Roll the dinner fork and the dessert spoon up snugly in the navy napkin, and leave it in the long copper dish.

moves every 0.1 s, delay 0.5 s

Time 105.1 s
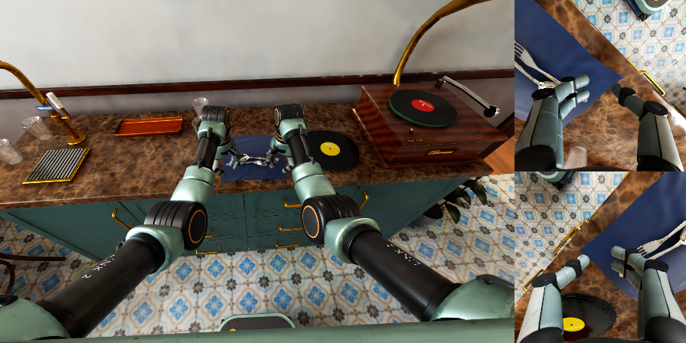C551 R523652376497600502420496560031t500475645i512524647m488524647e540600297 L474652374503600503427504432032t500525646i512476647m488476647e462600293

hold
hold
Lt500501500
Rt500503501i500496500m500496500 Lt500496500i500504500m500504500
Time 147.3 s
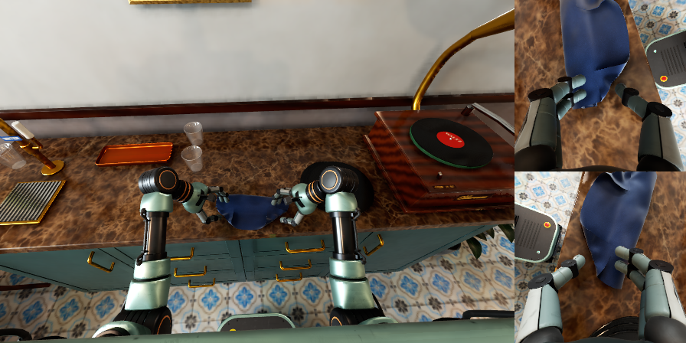C551 R522652332447584511467468589050t500466646i512533647m488533647e554631250 L471652334551584516476532408049t500534646i512468647m488468647e445630249

R503496542495510487500 L496496537494489512500
R503496542495510488500 L496496538494489512500
R503497542495511488500 L496497537494490512500
R504498538496510489500 L496498535495491511500
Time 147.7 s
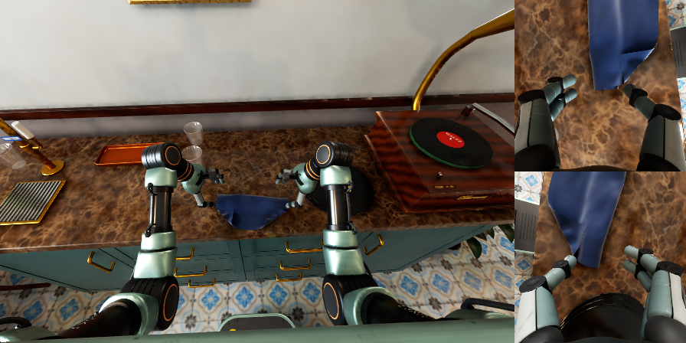C551 R526648350464592511477479595069t500456646i512542646m488542647e550624269 L467648349536592514485521403069t500544646i512458647m488457647e449624267

R503498530497508491500 L497498528496492509500
R502497516 L498497516498495505500
R501497504
hold
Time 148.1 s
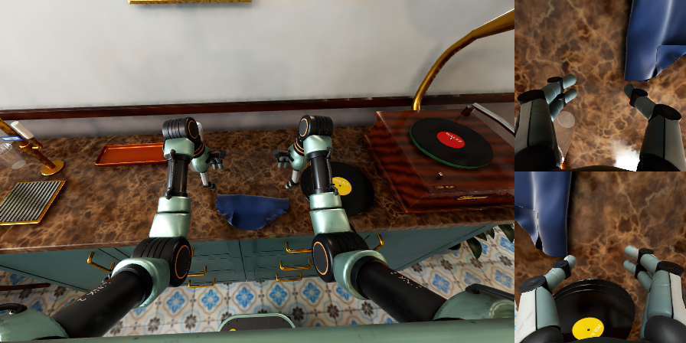C551 R528647366480598508487489599069t500456646i512543646m488543647e547616283 L465647364520598509496510401070t500544646i512458647m488457647e453615280

R500499498500500500500
hold
hold
R500499499
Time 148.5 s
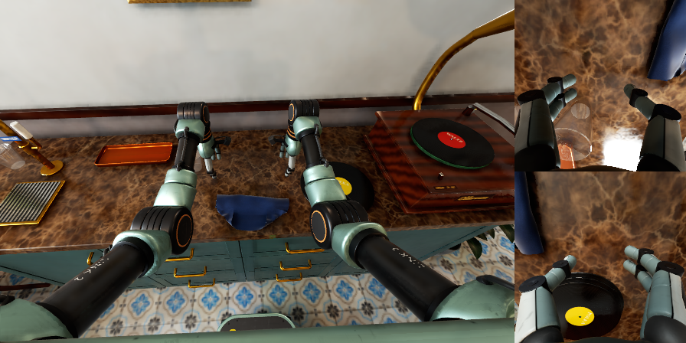C551 R529647376491599505495495600069t500456646i512543646m488543647e545603295 L463647373509599505504504400070t500544646i512458647m488457647e454603291

hold
B496501498
B486505494
B471511488
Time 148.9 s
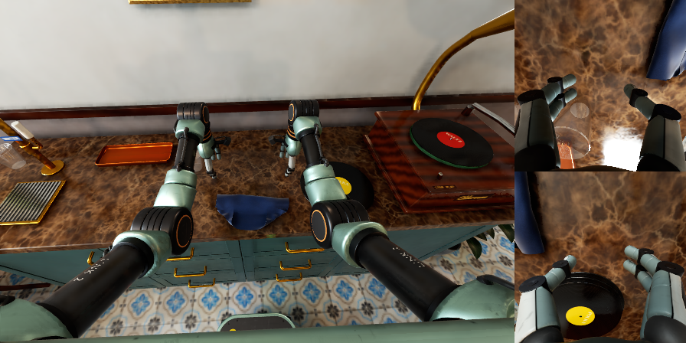C551 R529647376491599505495495600069t500456646i512543646m488543647e545603296 L463647373509599506504505400070t500544646i512458647m488457647e454604292

B458516483
B449519480
B447520479
B452518480
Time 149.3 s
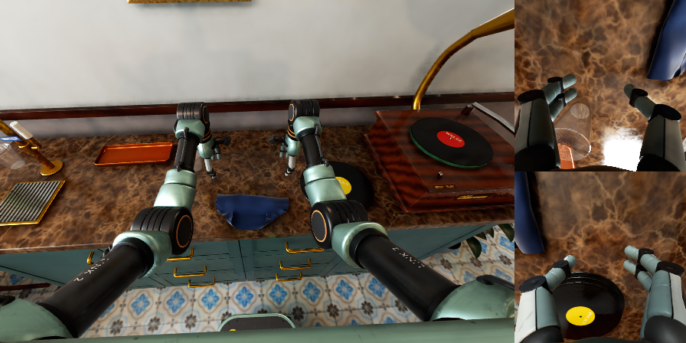C552 R529647376491599504495495600069t500456646i512543646m488543647e545603295 L463647373509599505504505400070t500544646i512458647m488457647e454604291

B462514484
B477508490
hold
hold
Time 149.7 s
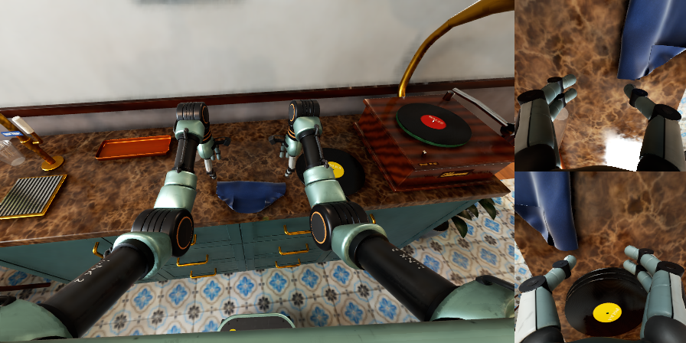C551 R529646376491599505495495600069t500456646i512543646m488543647e545604296 L463646373509599506504506400070t500544646i512458647m488457647e454604292

R502500501500500500500
hold
R499496495
hold
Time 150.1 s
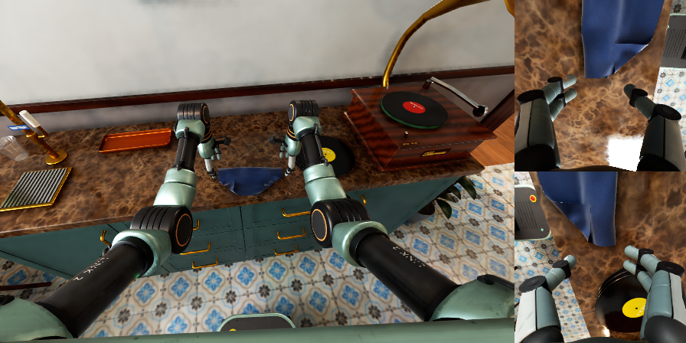C551 R529647378491599505495495600069t500456646i512543646m488543647e546603298 L463647375509599506504505400070t500544646i512458647m488457647e454603294

hold
hold
hold
hold
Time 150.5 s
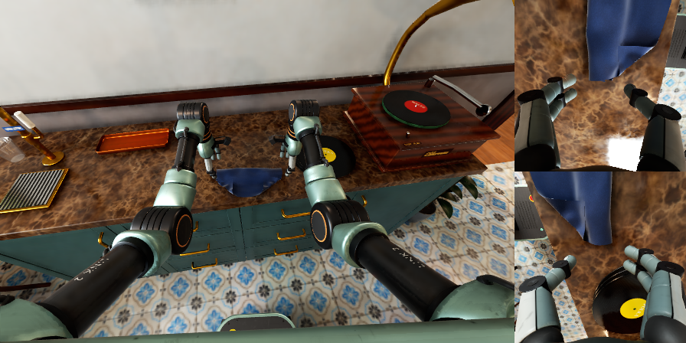C552 R529647376491599505495495600069t500456646i512543646m488543647e545603294 L463647373509599505504505400070t500544646i512458647m488457647e454603291

R488509499500500498500 L510509499499500502500
R478519498499500497500 L518520500499500503500
R479524499499500497500 L516524501499500503500
R488523500 L508523501
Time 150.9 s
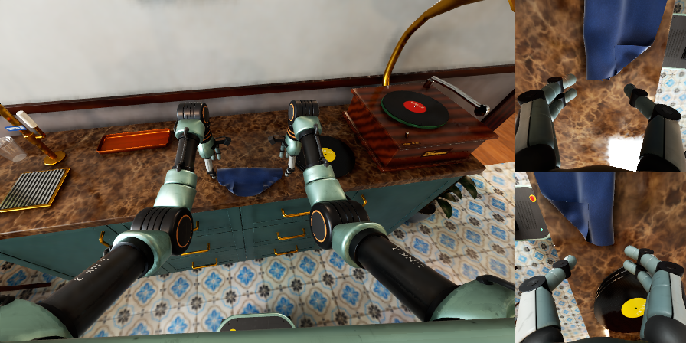C551 R529647376491599505495495600069t500456646i512543646m488543647e545603295 L463647373509599506504505400070t500544646i512458647m488457647e454604291

R495520499 L503518500
R499514498 L501513498
L500506497
R500501498
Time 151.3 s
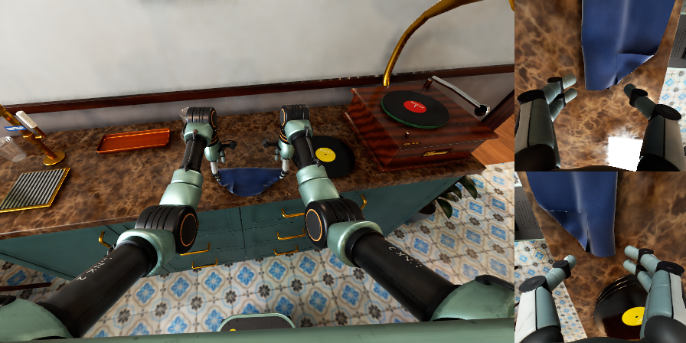C551 R524652376494600504495496600069t500456646i512543646m488543647e542602296 L468653374506600504504504400070t500544646i512458647m488457647e456603292

hold
L500499499
Rt500504500i500496500m500496500 Lt500496500i500504500m500504500
Rt500505500i500495500m500495500 Lt500495500i500505500m500505500
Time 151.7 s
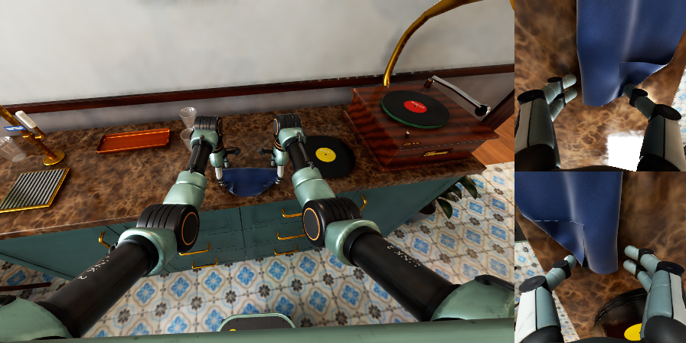C551 R521660376495600504495496600069t500456646i512543646m488543647e541601296 L469660374505600504504503400070t500544646i512458647m488457647e457602292

Ri500495500m500495500
Rt500505500i500495500m500495500 Lt500495500i500505500m500505500
Rt500505500i500495500m500495500 Lt500495500i500505500m500505500
Rt500505500i500495500m500495500 Lt500495500i500505500m500505500
Rt500505500i500495500m500495500 Lt500495500i500506500m500505500
